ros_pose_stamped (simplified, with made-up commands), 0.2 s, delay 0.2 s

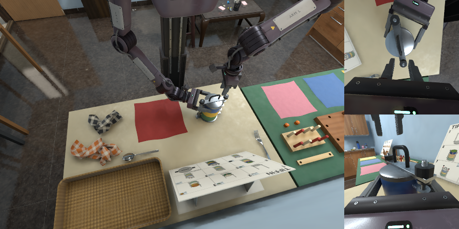R 329 104 120, 52 86 0, 86 -52 0, 95. L 333 143 227, 0 0 -100, -97 25 0, 33. Base. Camera 762 -223 844, -49 13 -86, 24 97 1
right_pose: {position: {x: 0.3291, y: 0.1040, z: 0.1196}, orientation: {x: -0.615, y: -0.347, z: -0.616, w: 0.348}}
right_gripper: {position: 0.0954}
left_pose: {position: {x: 0.3328, y: 0.1434, z: 0.2269}, orientation: {x: -0.614, y: 0.790, z: -0.001, w: 0.000}}
left_gripper: {position: 0.0333}
base: {forward: 0.0000, left: 0.0000, turn_left: 0.000}

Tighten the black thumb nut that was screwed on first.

right_pose: {position: {x: 0.3290, y: 0.1045, z: 0.1196}, orientation: {x: -0.614, y: -0.350, z: -0.616, w: 0.347}}
right_gripper: {position: 0.0905}
left_pose: {position: {x: 0.3324, y: 0.1621, z: 0.2250}, orientation: {x: -0.860, y: 0.511, z: -0.001, w: 0.000}}
